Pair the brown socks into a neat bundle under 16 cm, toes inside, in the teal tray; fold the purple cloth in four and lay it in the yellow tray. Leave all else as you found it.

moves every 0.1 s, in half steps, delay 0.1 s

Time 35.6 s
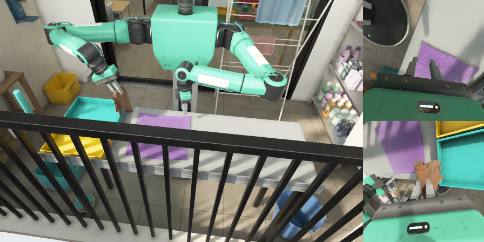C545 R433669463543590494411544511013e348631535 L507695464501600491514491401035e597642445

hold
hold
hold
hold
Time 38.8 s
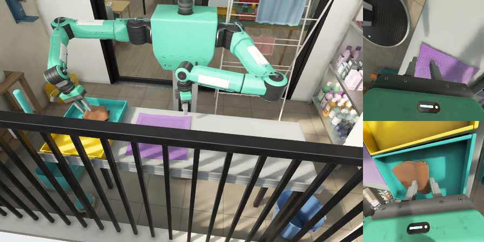C545 R386698467539592495409540511035e347635560 L508695463502600492514492401035e598642445

R484458504504502525500
R501454503504508525500
R519454499506516526500
R539448500508528530500
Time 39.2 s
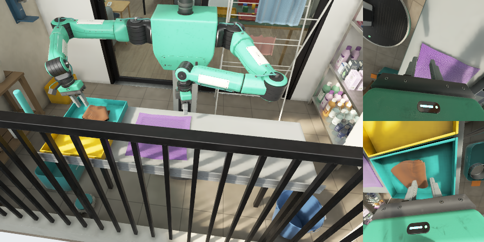C545 R384690467523597496404523516035e347634560 L508695463502600492514492401035e598642445

R556442500509538533500
R575456506508548526500e502492428 Le498500499
R591476511507554516500
R597492512503556506500
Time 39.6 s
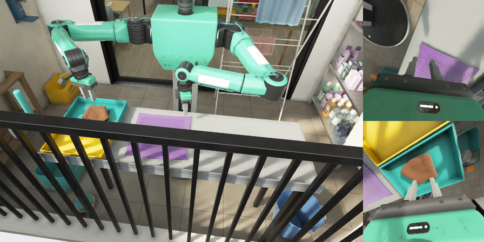C545 R397681467502600499411502545035e347634548 L508695463502600492514492401035e598642445

R601504512502556501500
R603508513501556498500
R603508513501556498500
R601510512499556497500e523494416 Le500500500
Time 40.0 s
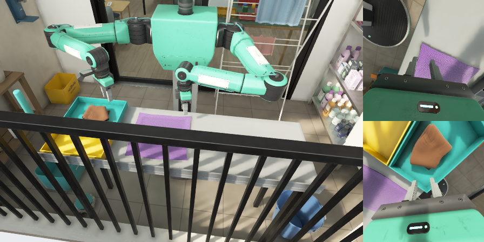C545 R418681469499600500436500577035e349633533 L508695463502600492514492401035e597642445

R601514509499552497500
R598522506498548496500
R594532501495542497500
R590540496492536498500
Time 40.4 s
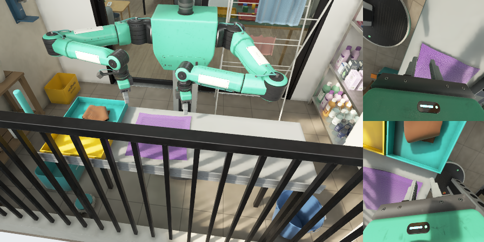C545 R439686471500600498468502595035e354633514 L508695463502600492514492401035e597642445

R583544492490528497500
R568538493493522496500e539518437
R550528497495516497500
R528514500
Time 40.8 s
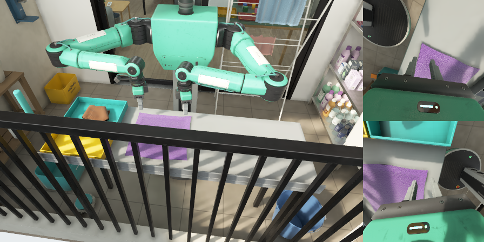C545 R455694469500600493487507599035e364637498 L508695463502600492514492401035e597642445

R508506502498502499500
L501498503
hold
hold
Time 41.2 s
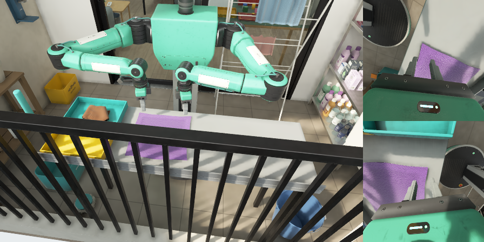C545 R457696469501600492489508599035e366638495 L508695464502600492514492401035e597642445

hold
R498516499 L503518499499498502500
R493534496 L504536498
R494542494 L504544498
R498538496497498501500 L503538499
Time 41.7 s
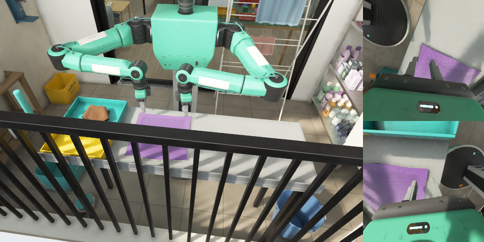C545 R456700468501600492489508599035e366640495 L508699463501600492515492401035e598644446

R498534499 L502534501500498500500
R501526503500500500500 L502526501
R501514503 L501516503
hold
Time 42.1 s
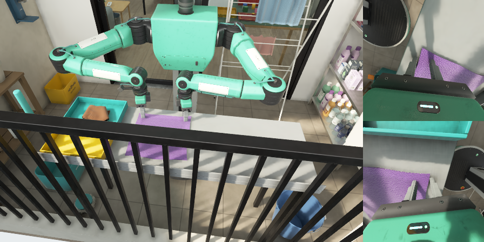C545 R455707468501600491488509599035e366644496 L508706463501600492516492402035e598649447

hold
R503506502500500500494 L499504502500500500494
R503504502
R502504501500500500494
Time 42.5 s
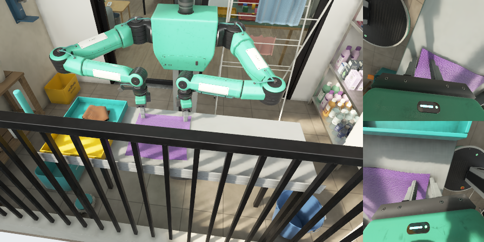C545 R455707468500600491488509599029e366644496 L508706463501600492516492402034e598649447

R499504502 L502504501500500500494
R499504502498500499494
L502502504500500500494
R501504503500500500494
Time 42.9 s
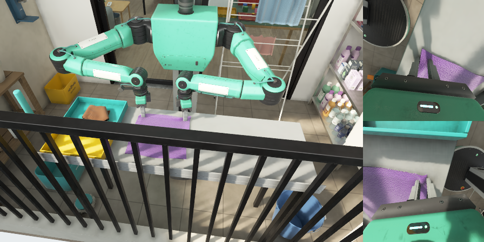C545 R455707468500600491488509599018e366644496 L508707463501600491516491402023e598649447

L503504502500500500494
R499504502502500501496
L502504504500500500496
R501504503500500500497
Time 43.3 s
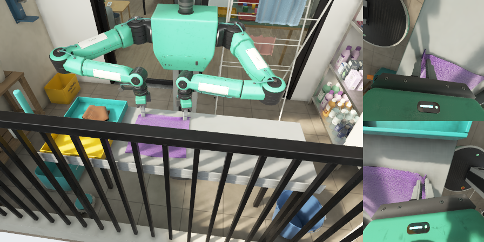C545 R455707468500600491488509599010e366644496 L508706463501600491516491402013e598649447

L502504501503500499497
R499504502502500501497
L503504502500500500497
hold
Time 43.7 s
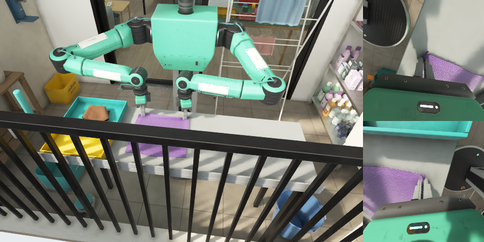C545 R455707468501600490488510599004e366644496 L508706463501600491516491402005e598649447

hold
R500486493504500500500 L503486490507500500500
R499468478512502500504 L501466478512500500500
R498448460513502501500 L500444456514500499504
